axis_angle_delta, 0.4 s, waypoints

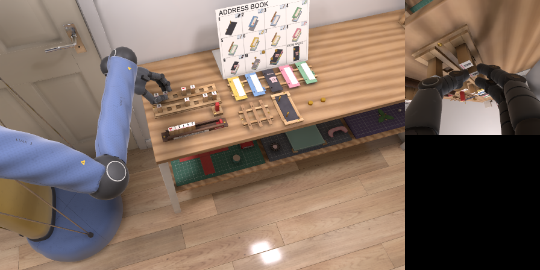R 670 138 57, 65 0 -76, 33 90 28, 10, tips 0 -16 176, 15 17 178, -15 16 177. Base. Camera 667 -684 1067, 10 50 -86, 98 -22 -2

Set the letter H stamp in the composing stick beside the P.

position: 0.2 -0.2 3.2; rotation: 0.68 0.57 0.45 0.1; gripper: 0.0; thumb: 0.0 0.7 -0.3; index: 0.0 -0.8 -0.3; middle: 0.0 -0.5 -0.2
base: 0.0 0.0 0.0
